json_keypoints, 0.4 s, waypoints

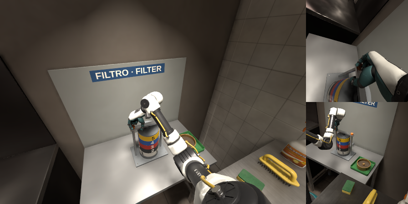R 514 -303 302, 0 0 -100, 71 70 0, 27, tips 15 16 125, 16 73 125, 7 43 74, -10 40 66, -21 39 60. Base. Camera 60 -61 790, 66 -54 -52, -63 -78 0
{"arm": {"points": [513.5, -302.8, 422.2, 497.1, -319.0, 302.1, 530.5, -286.1, 302.2], "thumb": [15.2, 16.3, 124.8], "index": [15.6, 73.3, 125.3], "middle": [6.5, 43.2, 74.2], "ring": [-9.8, 40.3, 65.7], "little": [-21.4, 39.1, 59.8]}, "base": [0.0, 0.0, 0.000]}

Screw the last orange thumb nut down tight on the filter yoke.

{"arm": {"points": [537.3, -328.4, 420.8, 520.2, -345.5, 300.8, 554.5, -311.1, 300.8], "thumb": [15.2, 16.2, 124.7], "index": [14.9, 78.1, 125.4], "middle": [6.5, 43.2, 74.3], "ring": [-9.9, 39.3, 64.7], "little": [-20.8, 39.1, 59.1]}, "base": [0.2, 0.0, 0.000]}
